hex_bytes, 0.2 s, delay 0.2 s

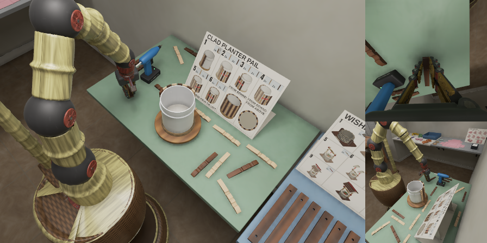R -253 971 816, -10 97 20, -89 0 -45, 19. Base. Camera 1001, 0 83 55, 100 0 0

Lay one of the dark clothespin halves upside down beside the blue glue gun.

8008008007F88117FFC20800800800
